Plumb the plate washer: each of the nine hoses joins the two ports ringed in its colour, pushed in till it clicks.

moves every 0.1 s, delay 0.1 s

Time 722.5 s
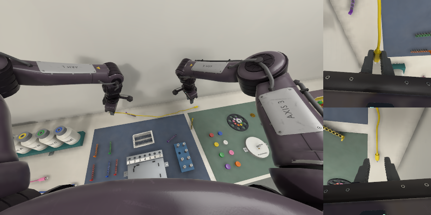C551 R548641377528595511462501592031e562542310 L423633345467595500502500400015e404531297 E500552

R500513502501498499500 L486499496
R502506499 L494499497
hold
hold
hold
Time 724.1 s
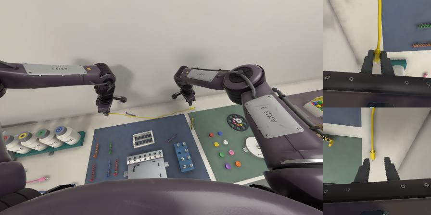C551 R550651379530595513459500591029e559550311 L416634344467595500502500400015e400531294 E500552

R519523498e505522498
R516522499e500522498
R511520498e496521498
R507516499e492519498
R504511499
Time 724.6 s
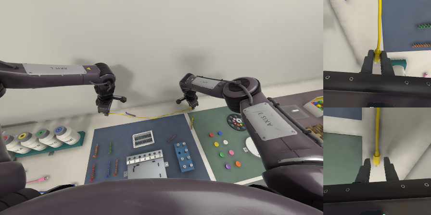C551 R557663379530595514459500591028e563559310 L416633344467594500502500400015e399531294 E500552

R502507499
hold
hold
R501499497500500500480
hold
hold
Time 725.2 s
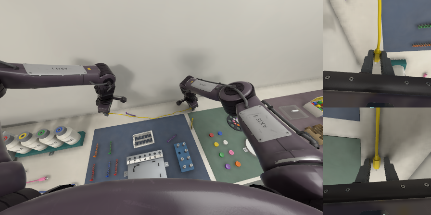C551 R558666380530594514459500591027e561563310 L416634344467594500502500400015e399531294 E500552

hold
hold
hold
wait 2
R501494498 L501496499
R500487498500500501500 L501492499500499499500
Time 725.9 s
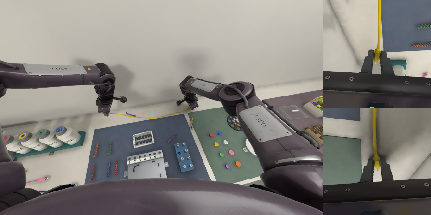C551 R558666379530594513459500591014e561563310 L416634344467594500502500400015e399531294 E500552

R499476497499503504500 L502487499500497497500
R499467496498506506500 L503483499501495494500
R499463496498508510500 L504481499502493492500
R498462496498510513500 L503481499502491490500
R497463496499512514500 L505481500503490490500
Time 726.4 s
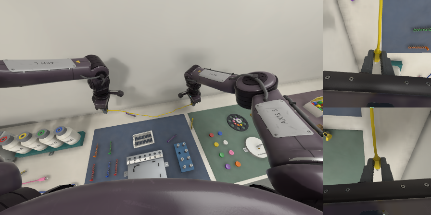C551 R557653379522597510466498594014e569554310 L417627344475597499509501400015e395529290 E500552

R497466495501512513500 L505482500504490490500
R498469494502512513500 L506483499505490490500
R498470492503513513500 L508484497505490491500
R498471490503513513500 L510484496505490491500
R499472489502513513500e528491485 L512485495505489491500
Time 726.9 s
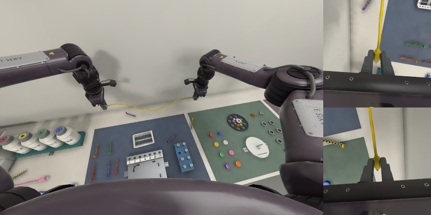C551 R555633377497599511493489599014e586546305 L420617344495600504530506405015e387529281 E500552

R499474487502514512500e527494484 L513487494505489491500e491501487
R498475485502514511500 L514487494504489491500
R498477484502514511500 L516487493504489492500
R497478484502515511500 L517488492504489492500
R497479483502515511500 L519489492504489492500
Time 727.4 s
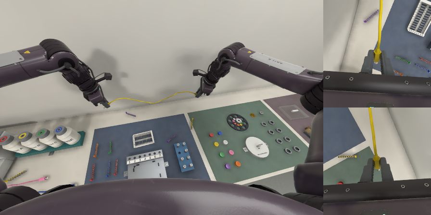C551 R554619370479596518522487597014e603543294 L428610342509599514551507414015e380530272 E500552

R497480482502515510500 L520490492504488492500
R497482481501515510500 L520491492504488492500
R496483480500515510500 L520491491503488492500
R495484480500516509500 L521491491503488492500
R495485480500516509500 L522492492503488492500
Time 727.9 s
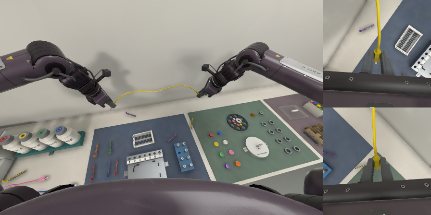C551 R552609360469591528552491585014e616545281 L439605338519595524570504428015e376533267 E500552

R495487479500516508500 L523493492503488492500
R494488479500516508500 L523494492503488492500
R493489479499516508500 L523496493503488493500e502497502
R493490480498517508500 L524498494502488493500
R492492480498517507500 L524500495502488493500
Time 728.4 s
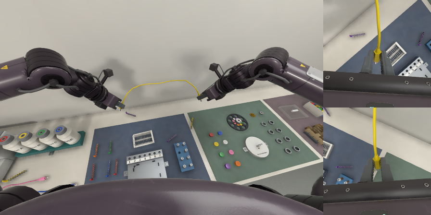C551 R549602350466586538576502565014e623547270 L451602335526590534584496446015e375534265 E500552

R490494480497516507500e503496492 L524502495502488493500
R489494481497516507500 L524503496501487493500
R488495481497517506500 L524504497501487493500
R486497481497516504500 L525504499501488494500
R484498481497515503500 L526503501501489495500
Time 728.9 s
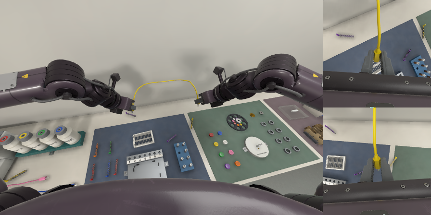C551 R544600341468584544591514540014e625546265 L463603333528586542593487466015e378533271 E500552

R486498485498511501500 L522503501501492497500
R490499489499507500500 L516502501501495499500
R494499494499504500500 L508500500
L502499498500499500500
R499499498
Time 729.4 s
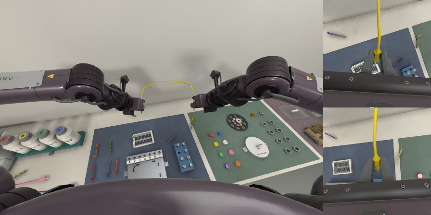C551 R538599334474585546596517522014e622545271 L473605334526584547596483478015e386531282 E500552

hold
hold
hold
R499500500 L499500500
hold
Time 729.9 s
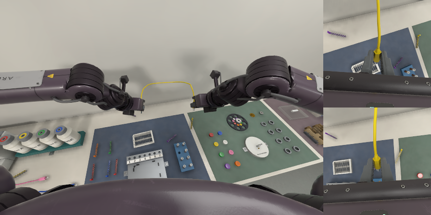C551 R538599334474585546596517522014e622545271 L473605334526585547596483479015e386531282 E500552

hold
R499499499 L499499499
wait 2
B498502500
B492507501
B483515503
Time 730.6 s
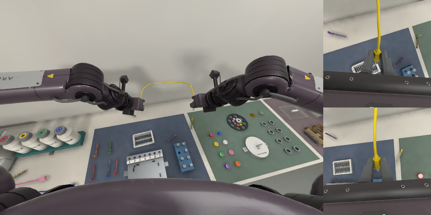C551 R537600334474585546596517522014e621545272 L473605334525585547596483479015e385531281 E500552

B475523505
R495497494501500499500 B467530507
B461535508
B456539509
B453542509
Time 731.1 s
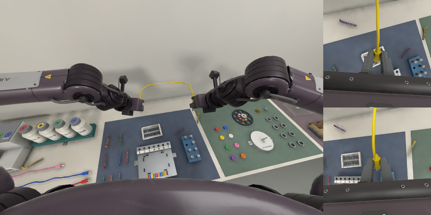C551 R536600333474585546596517522014e618545269 L472605333525585547596483479015e382531277 E500552

B452543510
B453542510
B454541509
R500499500 B458538508
B463533507
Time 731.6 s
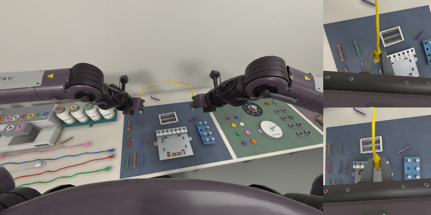C551 R537600334475585547596517522014e622545272 L473605334526585547596483479015e386531282 E500552

B470527506
B477521505
B485513503
B493506502
B498506501
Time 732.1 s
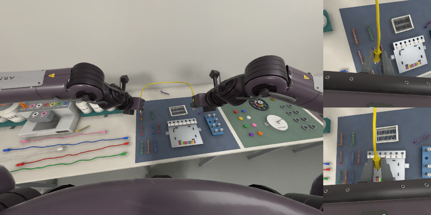C551 R538599335475585547596516522014e623545273 L474605335526584547596482479015e387531283 E500552

B499514502
B497526504
B494537506
B491546508
B490552509
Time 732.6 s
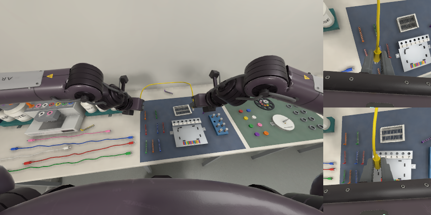C551 R536600334474585546596517522014e618545271 L472605334525585547596483479015e382531280 E500552

B490557510
B490559510
B490559510
B490558510
B491554510
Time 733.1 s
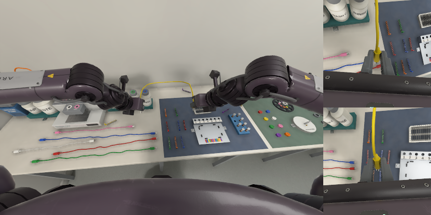C551 R537600334475585546596517522014e622545272 L473605334526585547596483479015e386531282 E500552

B492548509
B493541507
B495531505
B497521503
B498510502
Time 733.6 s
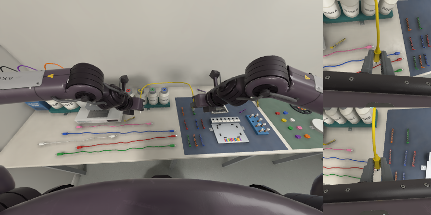C551 R538599334475585547596516522014e624545272 L474605334526584547596482479015e388531282 E500552

B499506501
B499511501
B498522503
B497534505
B496544506
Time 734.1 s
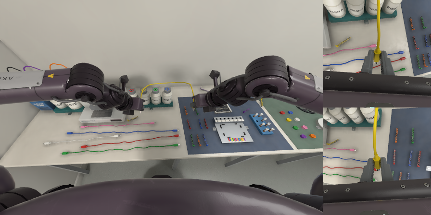C551 R536600334474585546596518522014e619545272 L472605334525585547596484479015e383531281 E500552

B495551507
B494556507
B494559507
B494559507
B494557508
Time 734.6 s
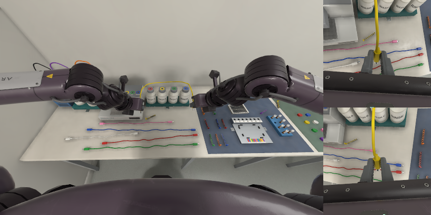C551 R537599334475585546596516522014e619545272 L473605334526585547596482479015e383531281 E500552

B494555508
B495550507
B496543506
B497535505
B498525503
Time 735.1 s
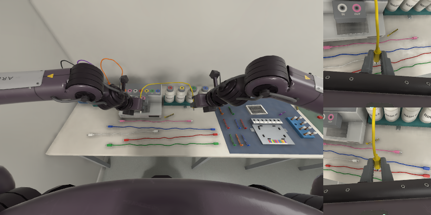C551 R538599334475585546596516522014e623545272 L474605334526584547596482479015e387531282 E500552

B499514502
hold
hold
hold
hold
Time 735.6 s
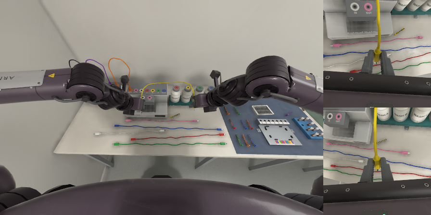C551 R538600334475585546596517522014e622545271 L474605334526585547596483479015e387531282 E500552

hold
R498499506 L498499506
R501499515501500500500 L501499515501500500500
R504500527502500500500 L504500527502501500500
R506500538503500500500 L506500538504501500500
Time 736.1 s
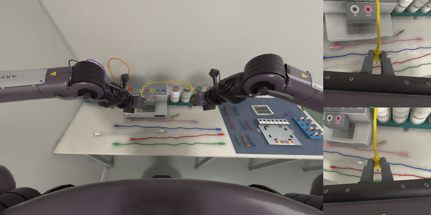C551 R538599337475585547596517522014e621545273 L473605337526585547596483479015e387531283 E500552

R506501544504499500500 L506501543504500500500e515501516
R506503546505499500500 L506503545504500500500e517500517
R506504545507500500500 L506504544506501500500e517504517
R506505543508499499500 L505506543509502500500e514508515
R505507542512499499500 L505507542512502500500e512511513
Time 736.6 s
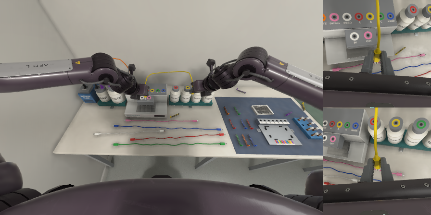C551 R540601359474582552596515524014e617547279 L476606358526582552596484477015e394532291 E500552

R505508542515498500500 L505509540515502500500e510513511
R505511540516498500500 L505511540516503500500
R505511540517498499500e495512505 L505511540517503500500
R504512539517498499500e493514507 L504513538517503501500
R504511536516498500500e492514508 L504512534515503501500
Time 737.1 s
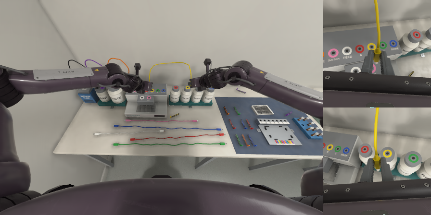C551 R543606382473568568595508530014e615553281 L479612382528567568595492469015e400539297 E500552

R503509525512499500500 L503509525512502500500
R502505515508499500500 L502505515508501499500
R500501506505500500500 L500501506504501499500
R499499500502500500500
L499499498
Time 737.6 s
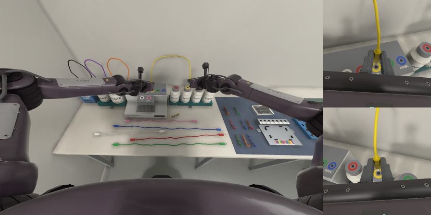C551 R545612397472552581594500533014e613558283 L481617397531552580594499465015e404545300 E500552

R499499498
hold
hold
L500499499
R499498498 L501499498
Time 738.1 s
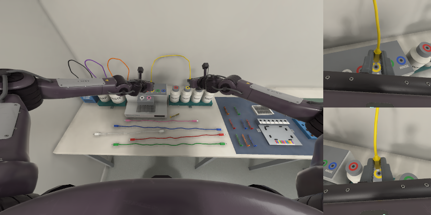C551 R545612397472552581594500533014e613558283 L481617397531551580593499464015e404546300 E500552

hold
hold
hold
R499504500503500501500 L500504499504500499500
R499509501507500502500 L500509500508500498500
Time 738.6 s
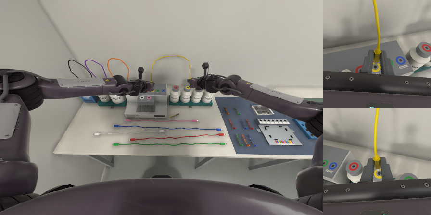C551 R545611397472551581594500533014e613558283 L482617397531551581593499464015e404546300 E500552

R499516502511500504500 L500515500511500496500
R499518502514500505500 L500517499513500495500
R500517500511500503500 L500516498510500497500
R500512499506500502500 L499512498506500498500e505521501
R500509499 L499509498502500499500e503516500
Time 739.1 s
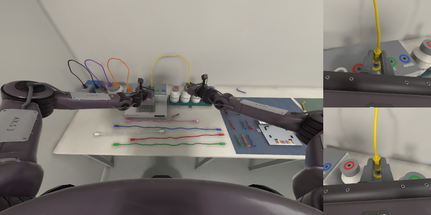C551 R545620399469534589594500533014e612566282 L482626397533534588594501465015e406555301 E500552

R499509498500500500500 L499509498
R499507498 L500507499499500500500
R499507498499500499500 L499508499
R499507499498500499500
hold
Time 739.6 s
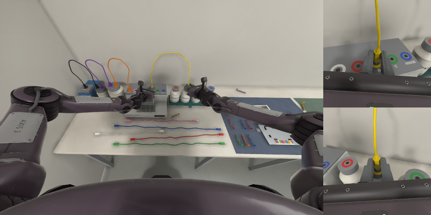C551 R545623400469532590595499533014e611569284 L482628398533532589594500465015e407560302 E500552

hold
R499511498497500499500 L499511498497500502500
R500514498 L499515498
R500518498496499499500e496500505 L499518498496500502500
R500519498495499499500 L499519498
R500523498494500498500 L499523498495501502500
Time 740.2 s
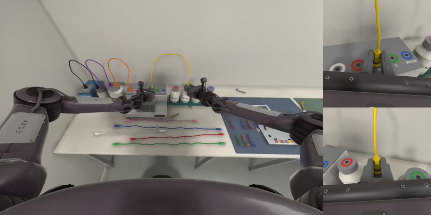C551 R545624400469532590595500533014e610569285 L482629399533532589594500465015e407561303 E500552

R500526498 L498526498
R500526498 L498527498494501503500
R500526498
L499526498
hold
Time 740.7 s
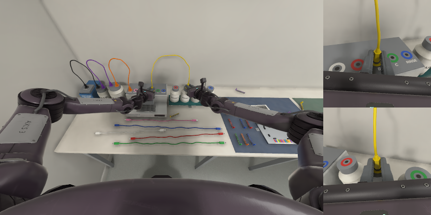C550 R545624402470531590595500532014e609569288 L482630401533531589594500465015e408563305 E500552

hold
hold
R500516498495499498500 L499516498495500502500e502498501
R500512499 L499512499
R499511500491499497500 L499512500492501504500
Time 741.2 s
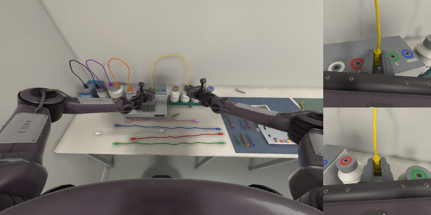C551 R545625401469532590595500532014e609569287 L482631399533532589594500465015e408562304 E500552

R499512500488500495500 L500512500488501505500
R499513499490500496500 L499513500490500504500
R500513498495500498500 L499513499495500502500
R501513497500499500500 L499513498501500500500
R501513497505499502500 L499513497506500498500
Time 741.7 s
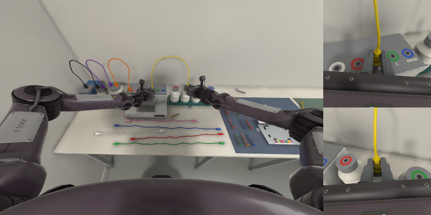C551 R545625401470538587595500532014e610567287 L482631399533539586594500465015e408560303 E500552

R500513497508500503500 L499513497508500498500
R501512497508500502500 L498512497507501498500e502521497
R500512497502500500500 L499513497502501500500e500514497
R500513498495500498500 L499513498496500502500e499503498
R500513499489500496500 L499513499489500505500
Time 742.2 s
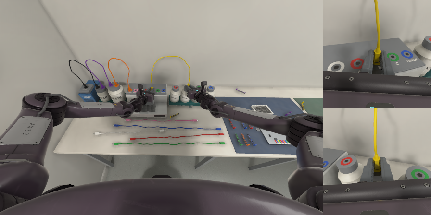C551 R545625400469525592595500533014e609572285 L482631399534525591593500465015e408566302 E500552

R500513500486500495500 L499513500486500506500
R500513499491500497500 L499513499491500504500
R500513498497500499500 L498513498497500501500
R500517497497499499500 L498517497
R501520497495499498500 L498520497496500502500
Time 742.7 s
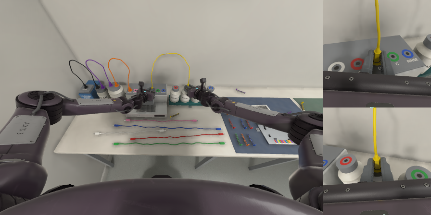C551 R545625401469533589595500532014e610570286 L482631399533533588594500465015e407564302 E500552

R501521497 L498521497
hold
hold
hold
hold
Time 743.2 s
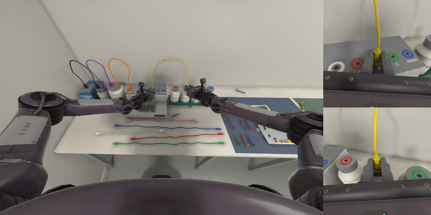C551 R545625401469532589594500533014e609570287 L482631400533532589594500465015e407565303 E500552

hold
hold
hold
hold
L499516498496501503500
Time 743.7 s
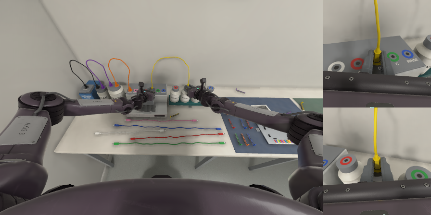C551 R545625402469532589594500533014e610570287 L482631400533532589594500465015e407565303 E500552

L499512498
L499511499492501504500
L499512500488500505500
L499512499490500504500
L499513499495500502500e503497502
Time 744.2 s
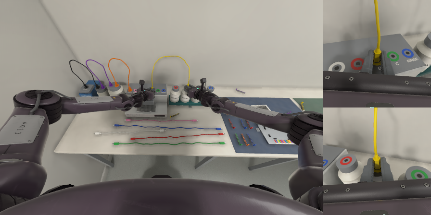C551 R545625401469532589594500533014e610570286 L482631400532538586594500465015e407563303 E500552

L499512498501500500500
L499512497506500498500
L498512497508501497500
L498512497507501498500
L498512497502500500500
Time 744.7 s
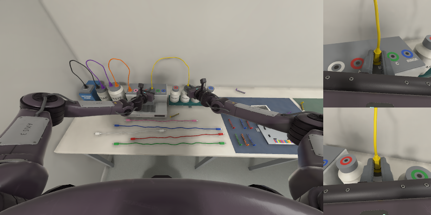C551 R545626401469532589594500533014e610570286 L482631399534529589594500465015e407566302 E500552

L499512498496500502500
L500512499489500504500
L500513500486500506500
L499512499492500504500
L498513498498500501500
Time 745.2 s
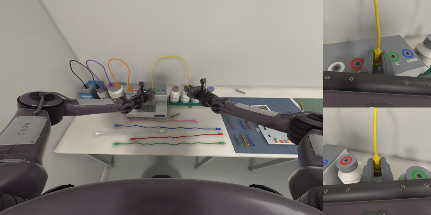C551 R545626401469532589594500533014e610570286 L482631400533534588594500465015e407565303 E500552

L498516497498500501500e503501502
L498520497496500502500
hold
L498521497
hold
